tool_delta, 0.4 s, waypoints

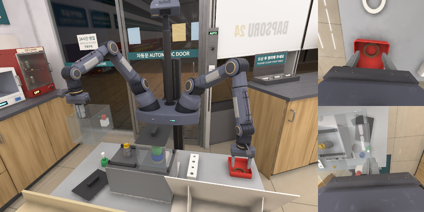R -437 363 854, 1 100 0, -97 1 26, 4. L 399 684 769, 1 100 -1, -97 1 26, 67. Base. Camera 1460, -3 37 93, 100 7 0

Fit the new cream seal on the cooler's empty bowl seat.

R500500499501500500496 L638495487500500478509 B500500500
